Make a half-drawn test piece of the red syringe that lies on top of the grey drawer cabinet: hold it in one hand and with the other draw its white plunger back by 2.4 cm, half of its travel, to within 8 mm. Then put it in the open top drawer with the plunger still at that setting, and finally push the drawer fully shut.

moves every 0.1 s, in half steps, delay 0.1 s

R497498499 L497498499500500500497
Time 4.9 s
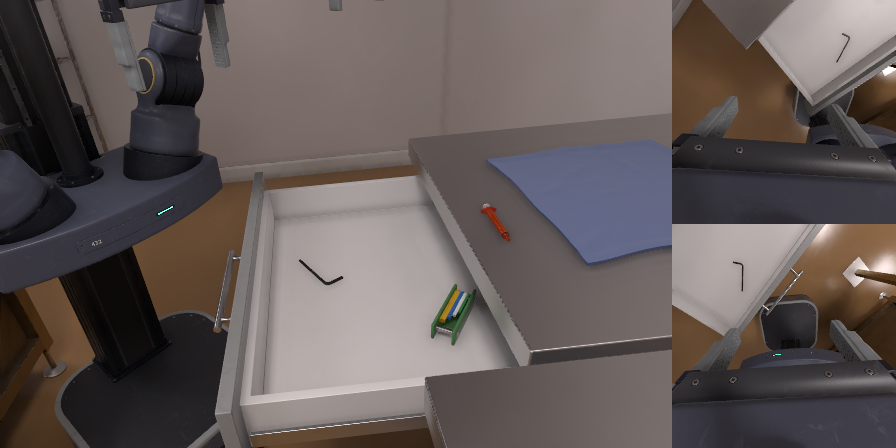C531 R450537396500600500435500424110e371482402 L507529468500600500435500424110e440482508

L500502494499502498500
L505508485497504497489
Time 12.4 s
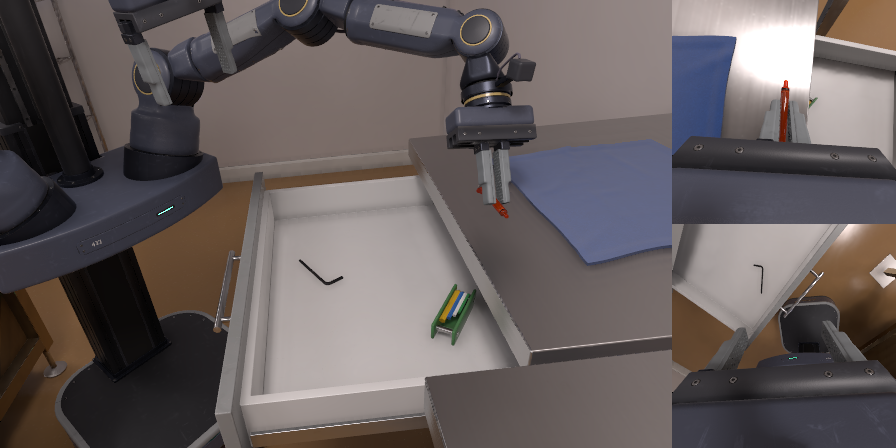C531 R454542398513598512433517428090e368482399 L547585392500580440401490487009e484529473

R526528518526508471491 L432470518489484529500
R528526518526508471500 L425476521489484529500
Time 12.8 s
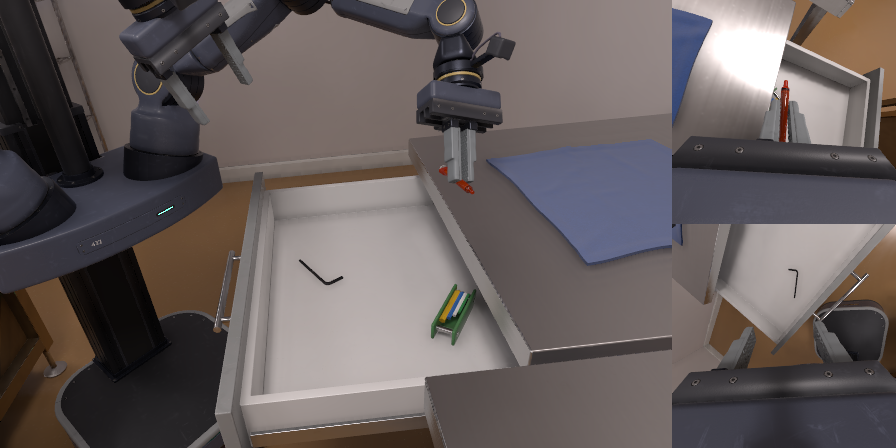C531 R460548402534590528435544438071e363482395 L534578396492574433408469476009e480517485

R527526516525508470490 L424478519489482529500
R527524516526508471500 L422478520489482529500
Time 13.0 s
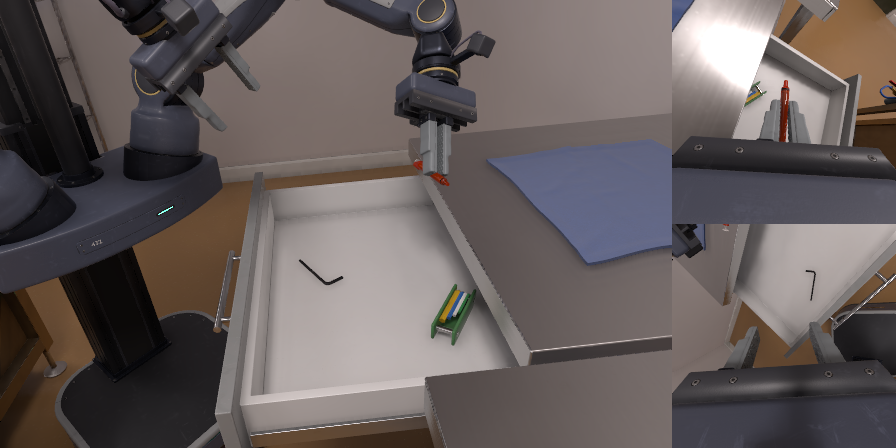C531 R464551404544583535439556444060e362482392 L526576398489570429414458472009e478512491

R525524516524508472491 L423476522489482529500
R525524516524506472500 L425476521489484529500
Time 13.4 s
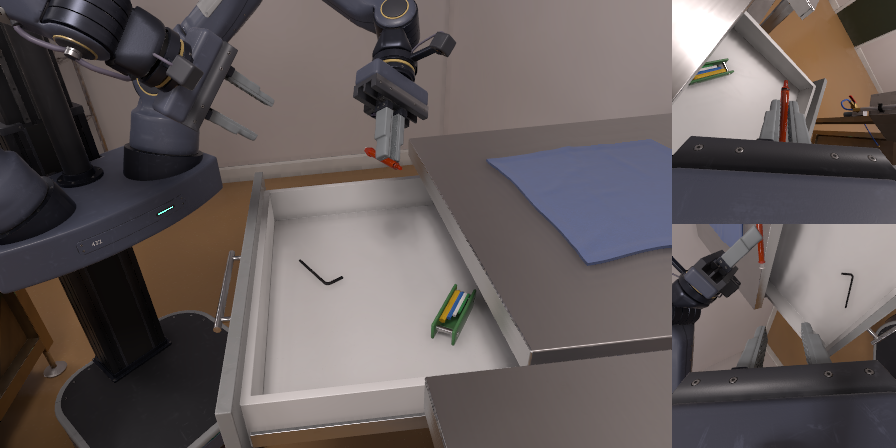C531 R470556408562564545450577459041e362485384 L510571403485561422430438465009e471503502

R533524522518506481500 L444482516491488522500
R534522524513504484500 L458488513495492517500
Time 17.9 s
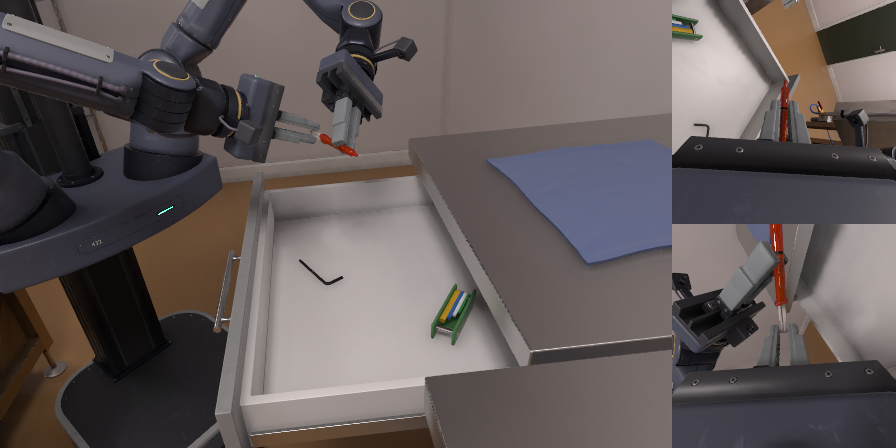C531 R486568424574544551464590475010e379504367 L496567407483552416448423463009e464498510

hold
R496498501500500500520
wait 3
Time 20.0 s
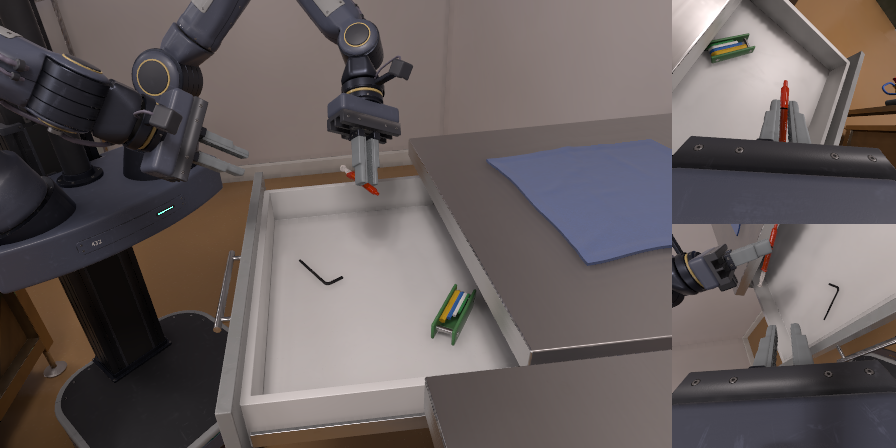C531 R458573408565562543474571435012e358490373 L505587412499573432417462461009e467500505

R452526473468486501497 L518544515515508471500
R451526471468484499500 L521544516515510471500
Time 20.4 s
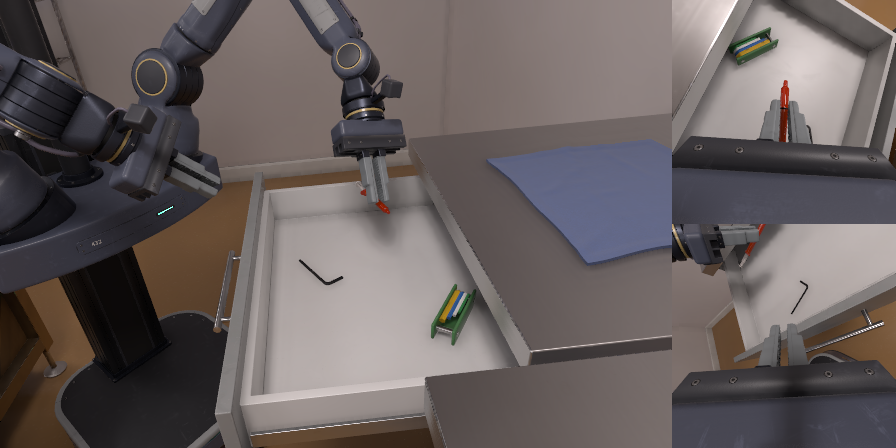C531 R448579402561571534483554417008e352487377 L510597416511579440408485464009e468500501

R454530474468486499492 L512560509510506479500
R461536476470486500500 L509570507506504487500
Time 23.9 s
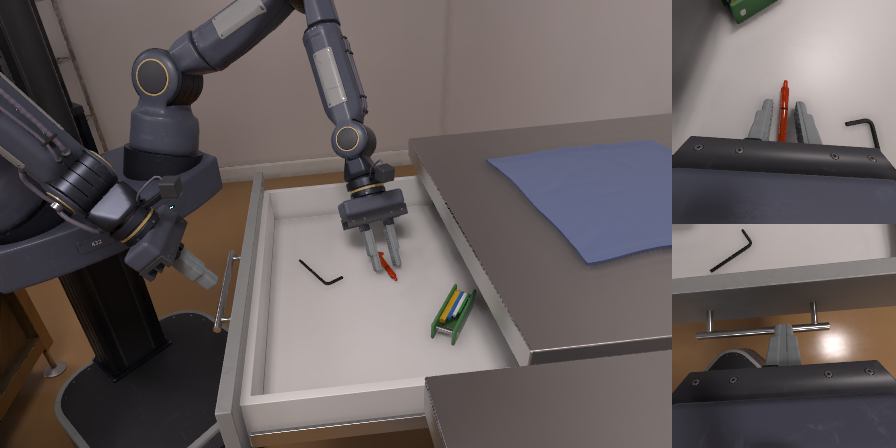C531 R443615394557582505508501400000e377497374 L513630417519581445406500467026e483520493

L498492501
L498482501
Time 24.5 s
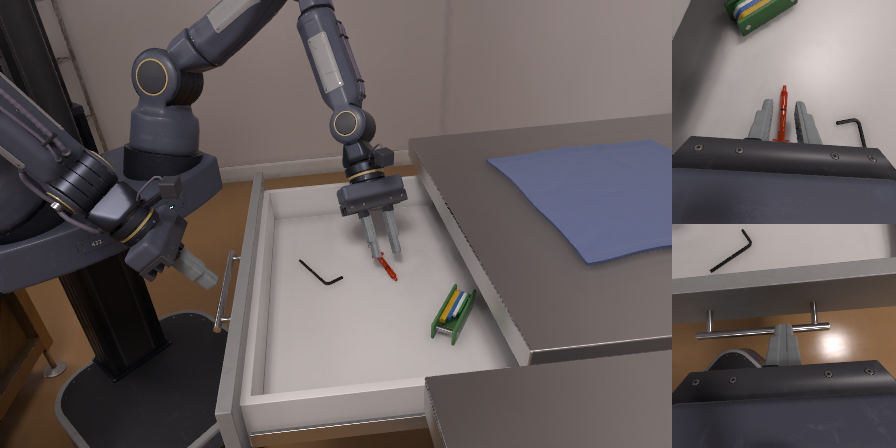C531 R443615394557582505508501400000e377497374 L513622418519581445406500467026e480515494

L497408503
L497400503
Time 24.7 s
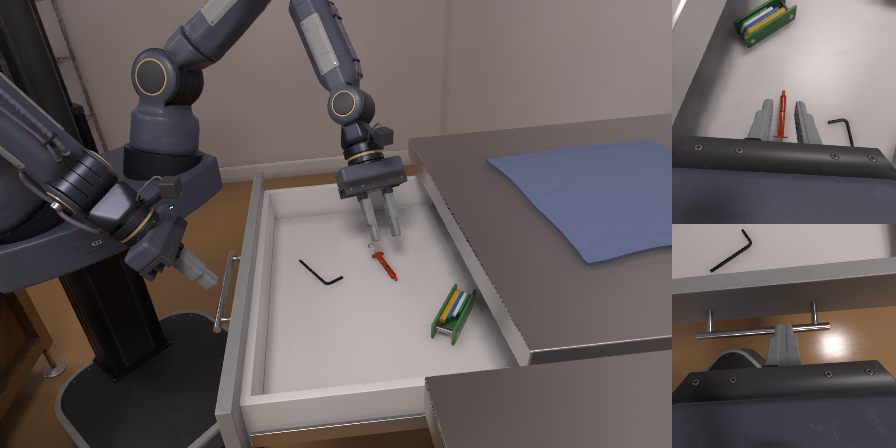C531 R443615394557582505508501400000e377497374 L512612418519581445406500467026e475508496

L498402505
L498408505
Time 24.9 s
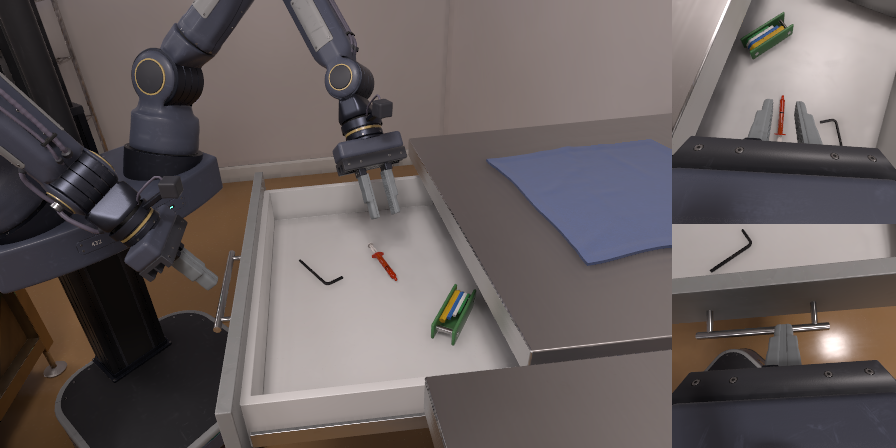C531 R443615394557582505508501400000e377497374 L512601419519581445406500467026e469501497

L497416503
L497430503
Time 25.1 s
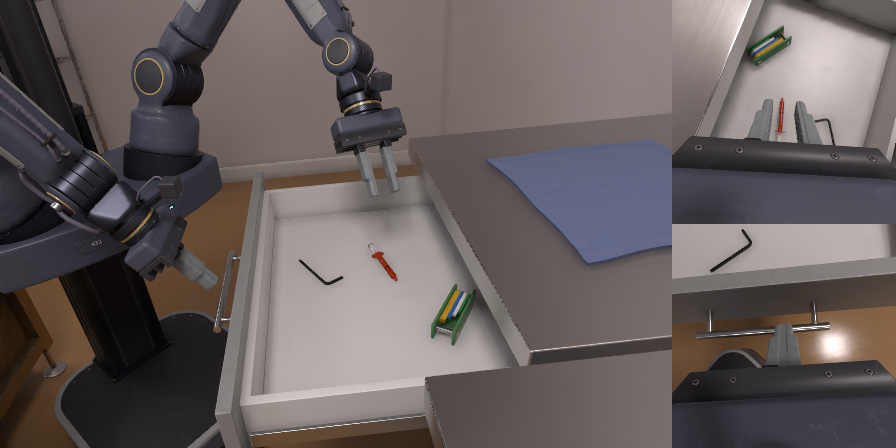C531 R443615394557582505508501400000e377497374 L512592419520581445406500467026e464496499

L496452501
L498472501
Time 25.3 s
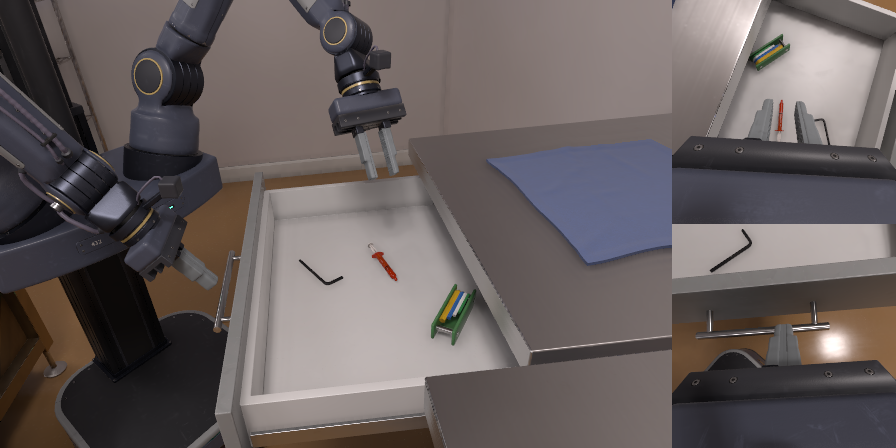C531 R443615394557582505508501400000e377497374 L512585420520581445406500467026e459493501

L500488500
hold
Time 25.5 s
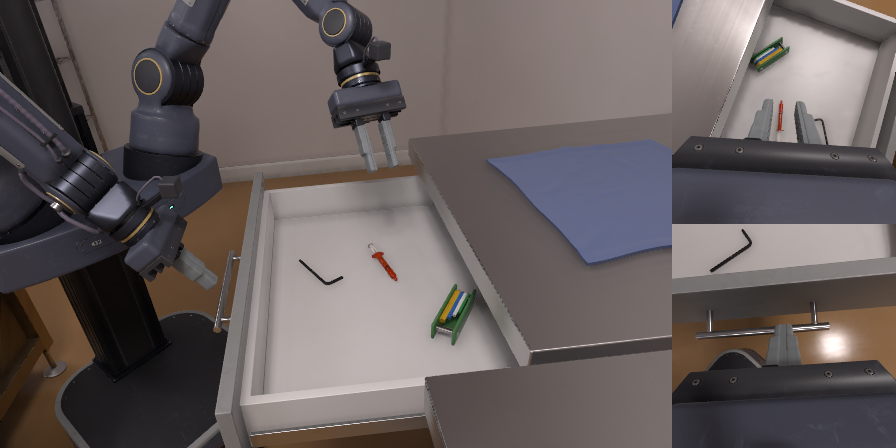C531 R443615394557582505508501400000e377497374 L512583420519581445406500467026e458492501

hold
hold
hold
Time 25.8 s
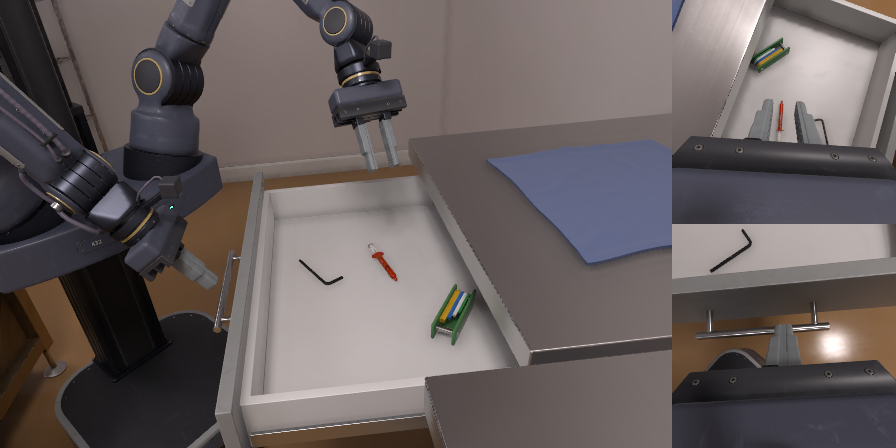C531 R443615394557582505508501400000e377497374 L512583420519581445406500467026e458491501

R504500501 L498492501500500500506
R511502500 L498484501500500500522
R522504503 L498470501
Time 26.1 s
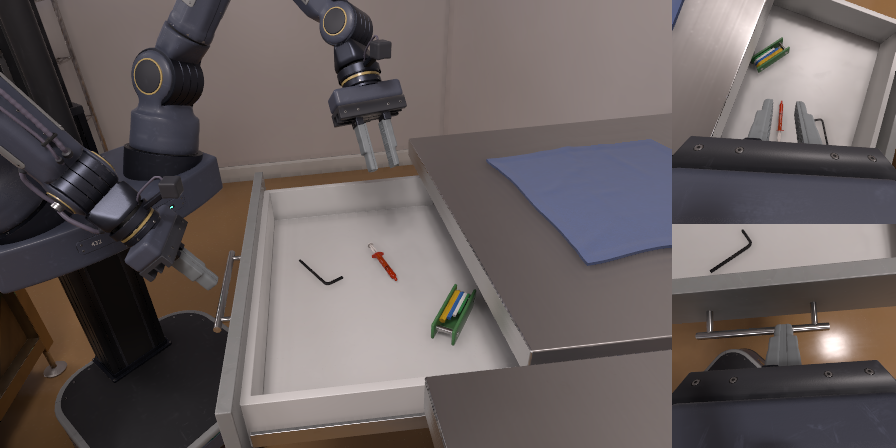C531 R443615394557582505508501400000e378498374 L512583420519581445406500467026e458491501

R533506503 L498460501500500500538
R546506504499500496500 L498454501
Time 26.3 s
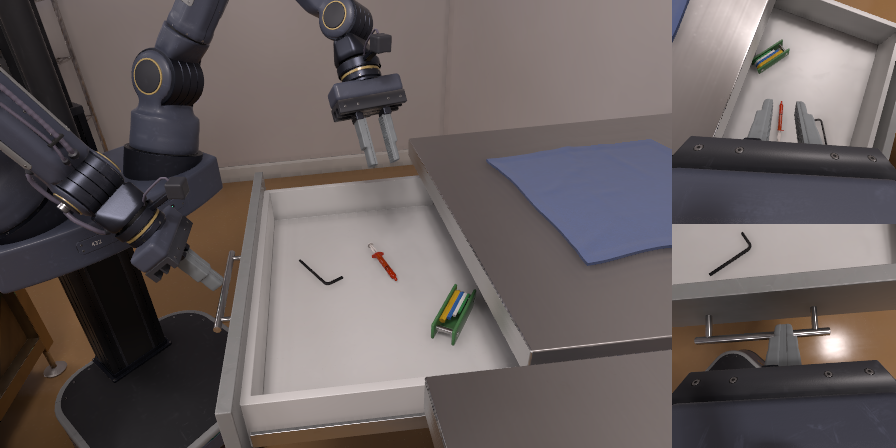C531 R446616394557582505508501400000e380498375 L512580420519581445406500467032e456490502

R557506505500500494500 L498456501500500500523
R568504505501500491500 L498468501
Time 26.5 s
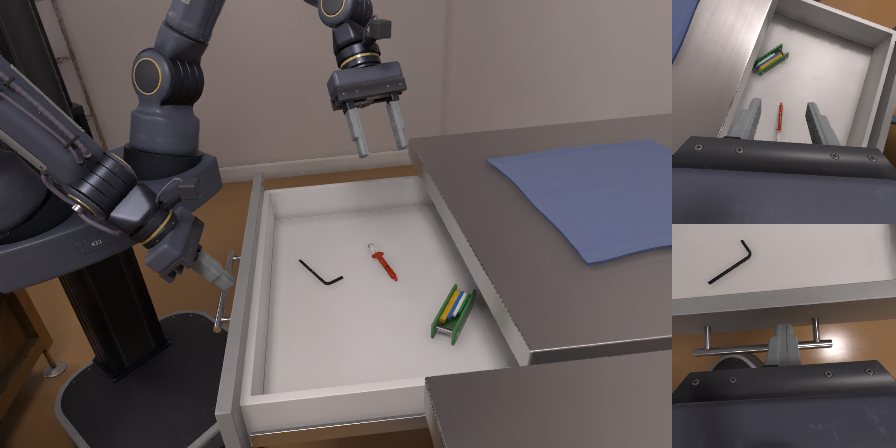C531 R451617394558582505508500400000e383500376 L512575420519581445406500467061e454489502

R583502506499500485500 L500480500
R596502508499500481500 L500490500
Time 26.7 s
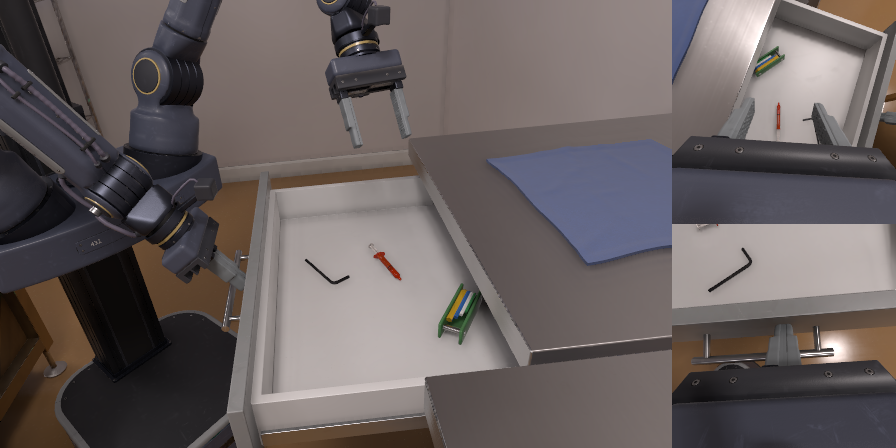C531 R457617395560580505508501400000e387502376 L512571420519581445406500467070e453488503

R599500509501500478500
R596498508503500478500
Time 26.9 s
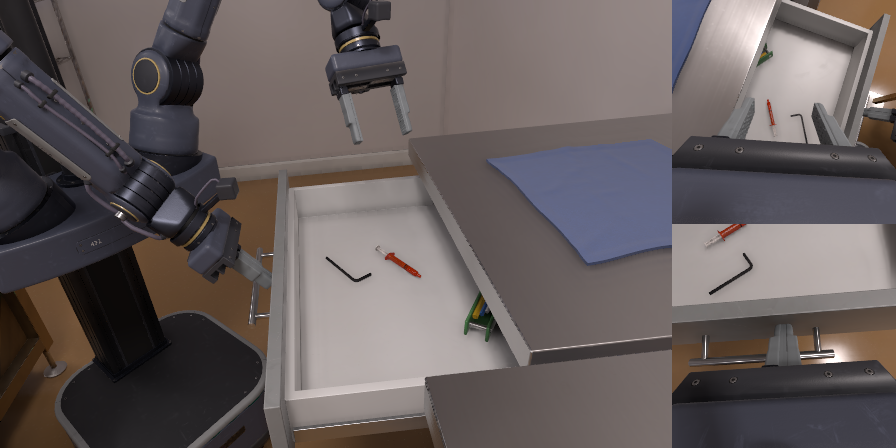C531 R468618396565576505508500400000e392507375 L512570420519581445406500467070e452488503

R599496509503500478500
R599496509503500478500
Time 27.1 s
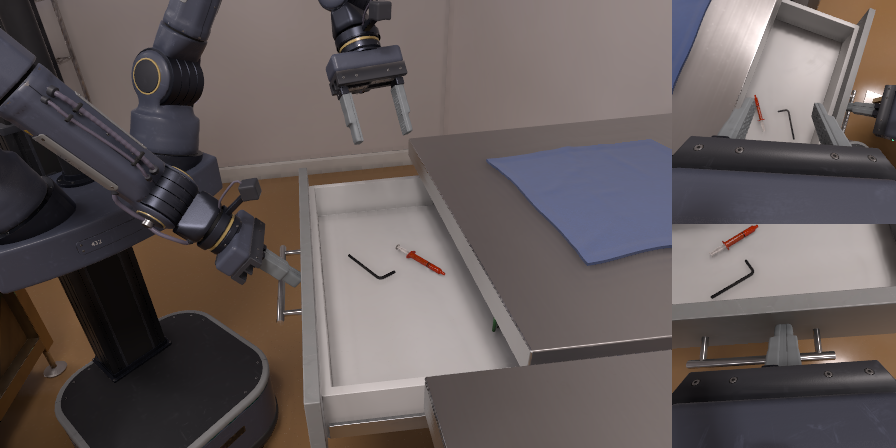C531 R478618396571570506508500400000e396513374 L512570420519581445406500467070e452488503

R599496509501500478500
R597496509501500478500
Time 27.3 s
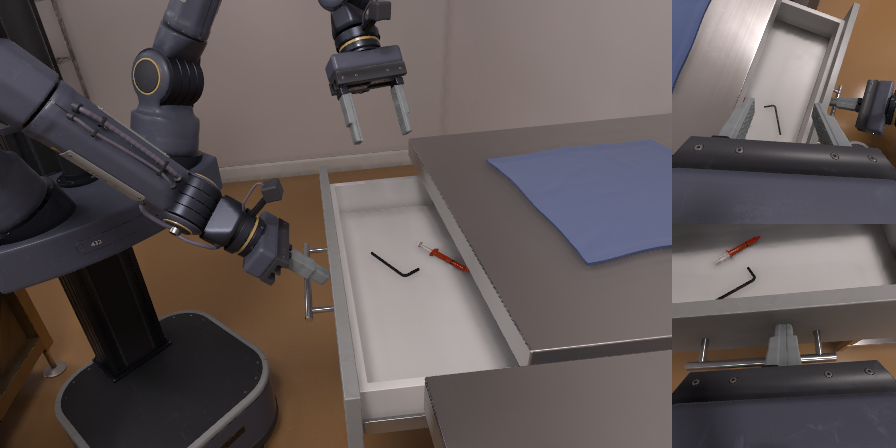C531 R489618397576564506508500400000e400519373 L512570420519581445406500467070e452488503

R597496509503500478500
R594496508503500478500 L498498501
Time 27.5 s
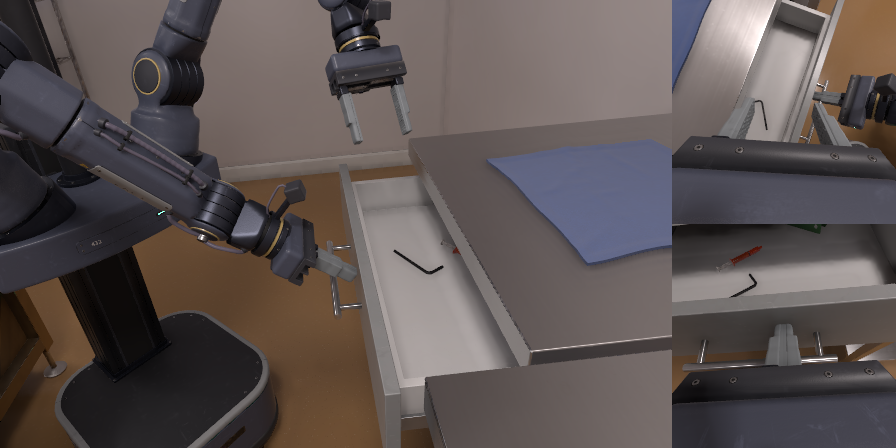C531 R500618398581558506508500400000e404526373 L512570420519581445406500467070e452488503

R597496509501500478500
R597496509501500478500
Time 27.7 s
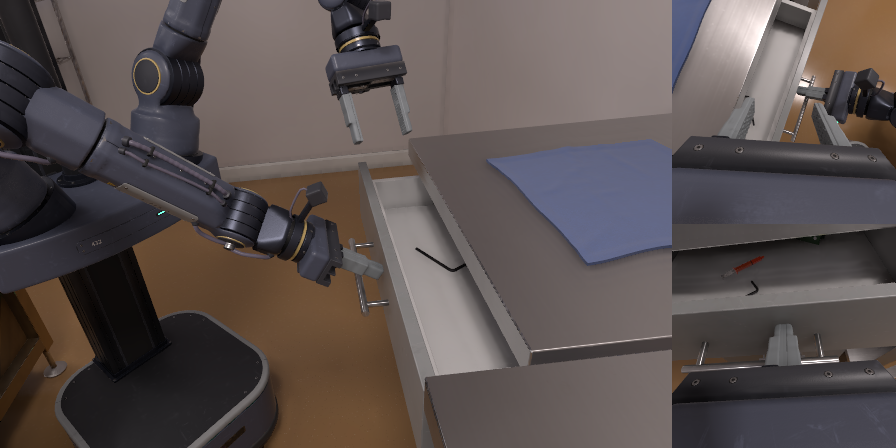C531 R510618399585551507508500400000e408534372 L512570419519581445406500467070e452488503

R591496510501500480500
R579496507502500482500
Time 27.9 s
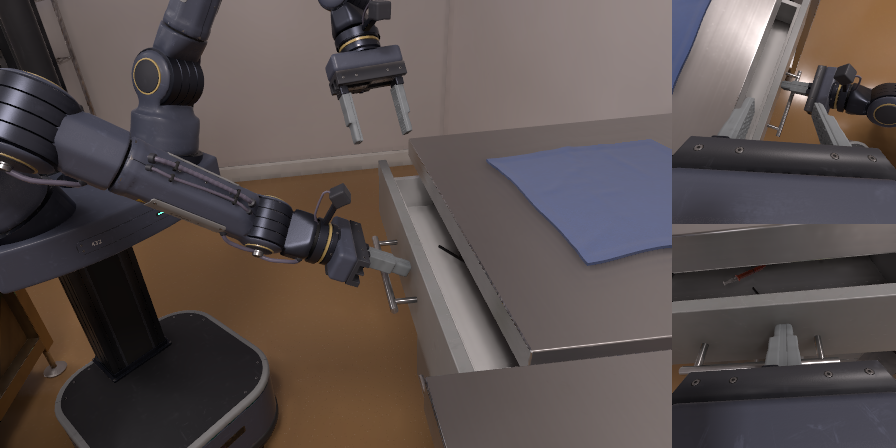C531 R522618400589544507508500400000e412543374 L512570420519581445406500467070e452488503

R569496507502500487500
R555498505501502491500
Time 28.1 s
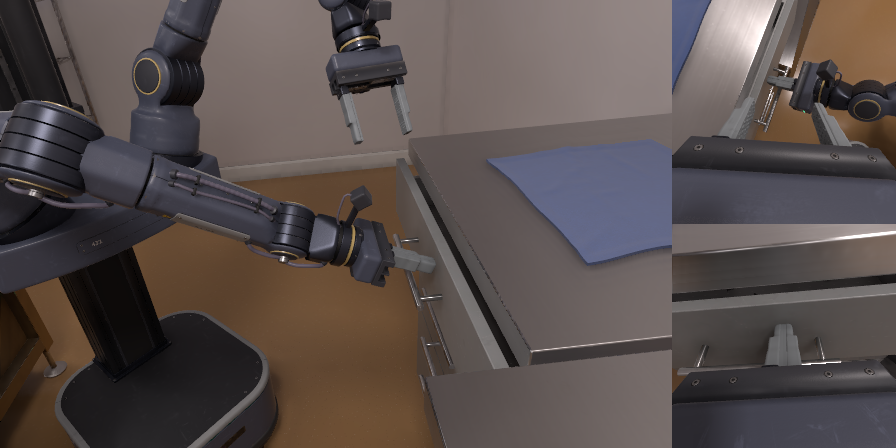C531 R531618400592538508508500400000e415551376 L512570420519581445406500467070e452488503

R542498504 L498498501
R530498502499500498500
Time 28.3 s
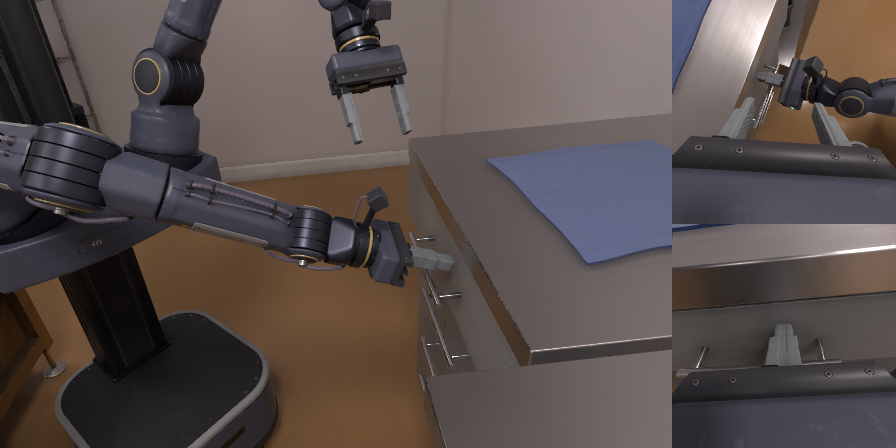C531 R537618401593535507508500400000e417557379 L512570420519581445406500467070e452488503

R522498501
R511498502
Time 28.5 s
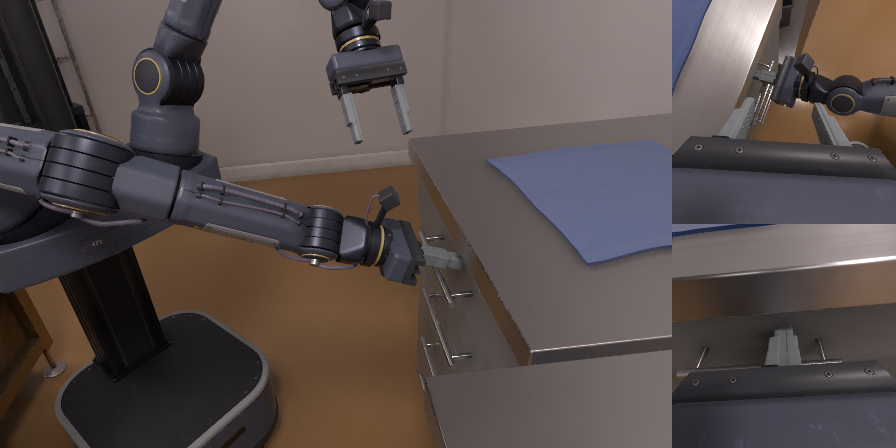C531 R541618401594534507508500400000e418560382 L512570420519581445406500467070e452488503

R505496502
R503498501
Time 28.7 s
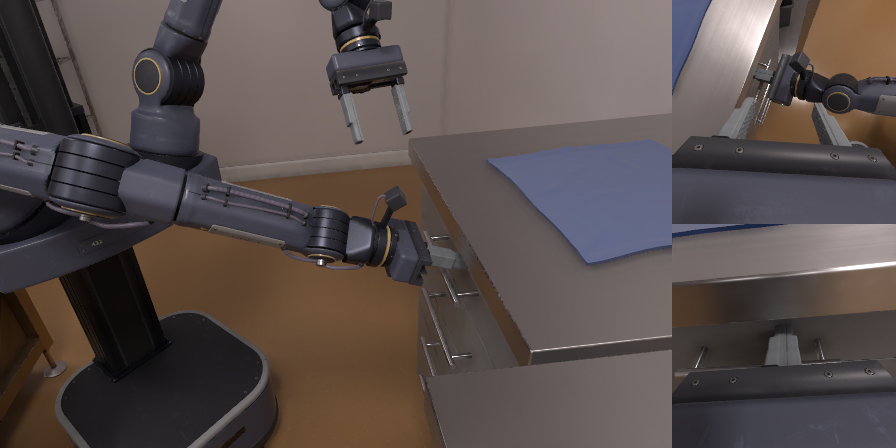C531 R543618401594534507507500400000e419562383 L512570420519581445406500467070e452488503

hold
hold
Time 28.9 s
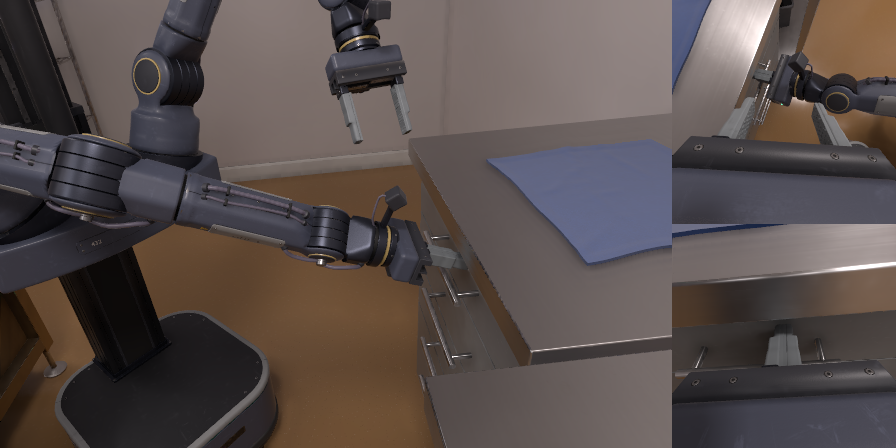C531 R543618401594534507508500400000e419562384 L512570420519581445406500467070e452488503

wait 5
R494496500
R485494499
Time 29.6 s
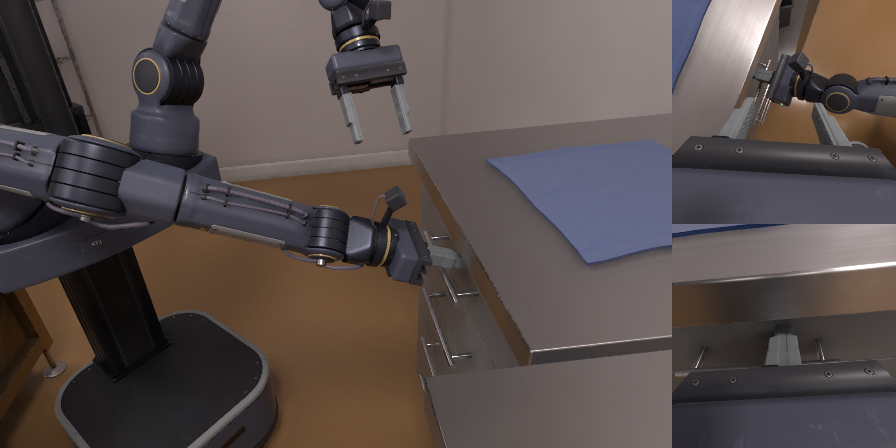C531 R543618401594534507508500400000e419562384 L512570420519581445406500467070e452488503

R465492498 L498498501
R448488498500500500515e479466459
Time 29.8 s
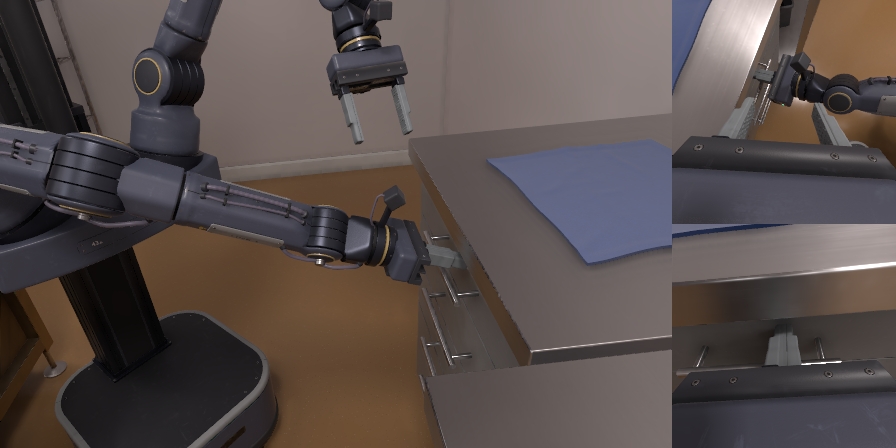C531 R542617401594534507508500400000e419561383 L512570420519581445406500467070e452488503

R433484492
R425480493500500500540
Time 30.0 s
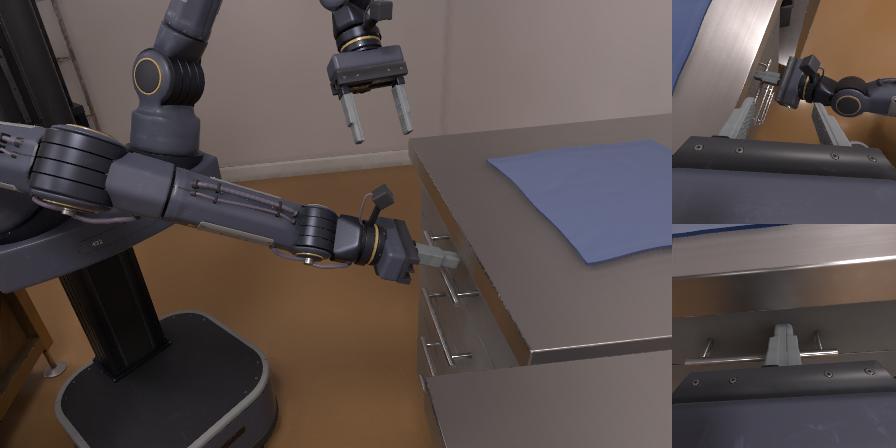C531 R537616401594534507507500400000e416557378 L512570420519581445406500467070e452488503

R423474494500500500540
R423472494500500500540
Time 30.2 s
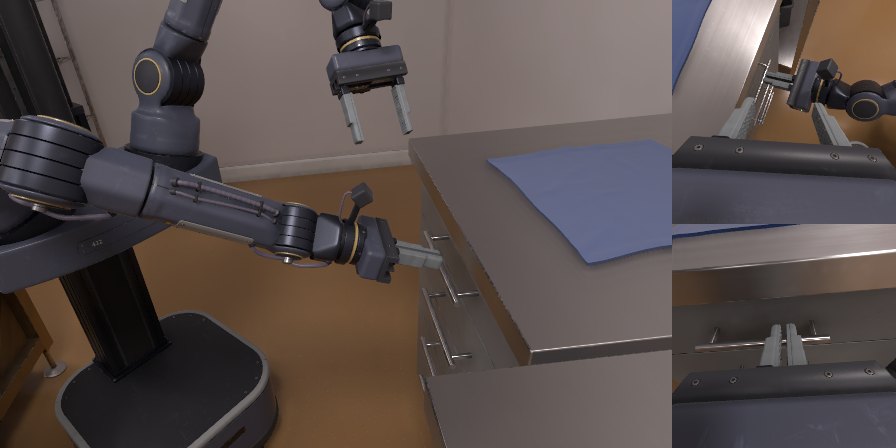C531 R529615400594534507507500400013e413551373 L512570420519581445406500467070e452488503

R431474493500500500535
R440474494500500500528
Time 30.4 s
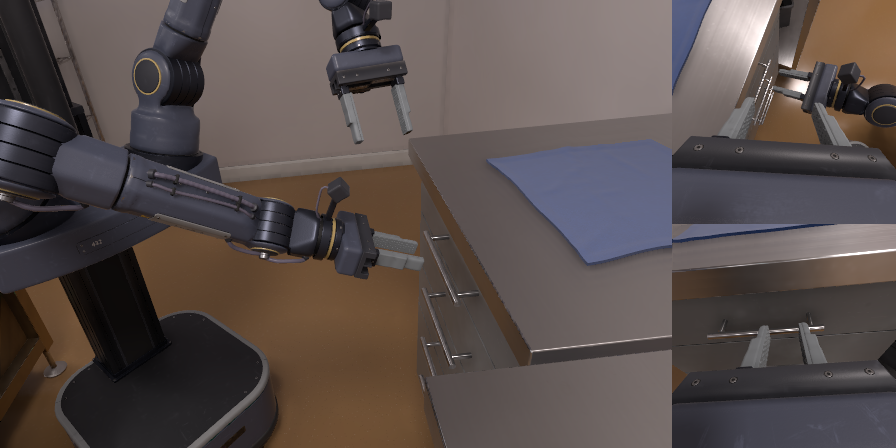C531 R521612400594534507507500400042e409545368 L512570420519581445406500467070e452488503

R458482496
R472488499
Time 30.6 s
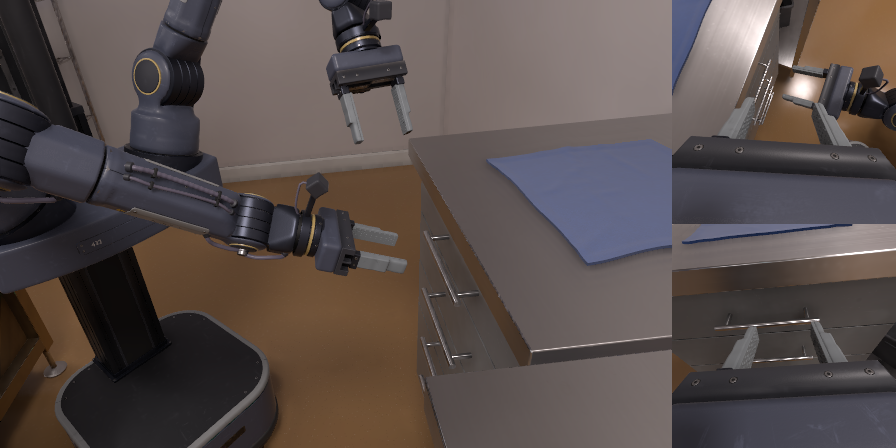C531 R514609399594534507507500400070e405541365 L512570420519581445406500467070e452488503

R487494498
hold
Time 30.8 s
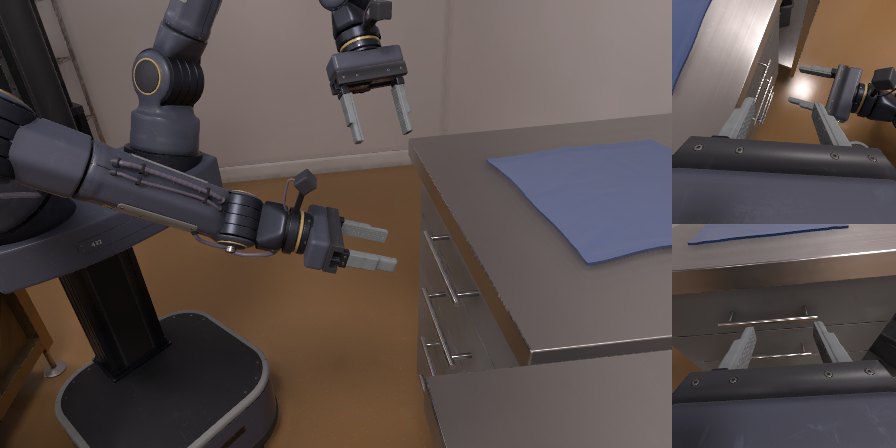C531 R511608399594534507507500400070e403539364 L512570420519581445406500467070e452488503

hold
hold
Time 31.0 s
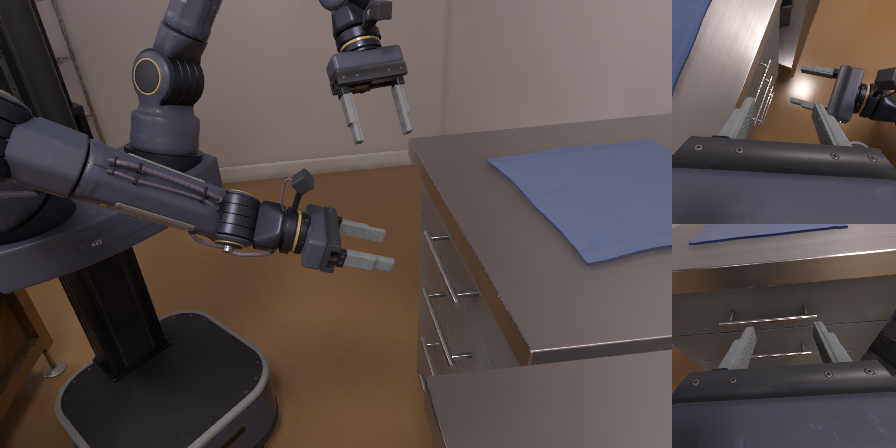C531 R511608399594534507507500400070e403539364 L512570420519581445406500467070e452488503

hold
hold
